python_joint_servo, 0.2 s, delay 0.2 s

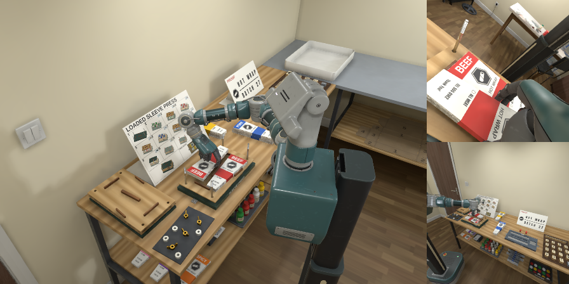R joints 63 66 -74 82 -78 110 37, 408 -385 91, 0 0 -100, -94 34 0, 66, tips 15 6 124, 23 87 126, 6 88 125, -11 43 56, -22 42 51. Torso joints 714. Base. Camera 107 688 1062, 20 -76 -61, -97 -25 0
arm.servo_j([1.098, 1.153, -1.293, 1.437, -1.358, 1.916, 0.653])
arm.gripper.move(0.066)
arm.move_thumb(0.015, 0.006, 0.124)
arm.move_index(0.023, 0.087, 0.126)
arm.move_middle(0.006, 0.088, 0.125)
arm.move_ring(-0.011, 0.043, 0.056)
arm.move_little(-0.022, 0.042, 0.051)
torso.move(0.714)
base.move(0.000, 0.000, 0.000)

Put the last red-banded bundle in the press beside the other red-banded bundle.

arm.servo_j([1.078, 1.136, -1.306, 1.418, -1.382, 1.897, 0.633])
arm.gripper.move(0.051)
arm.move_thumb(0.016, 0.031, 0.121)
arm.move_index(0.023, 0.075, 0.125)
arm.move_middle(0.006, 0.073, 0.123)
arm.move_ring(-0.011, 0.043, 0.055)
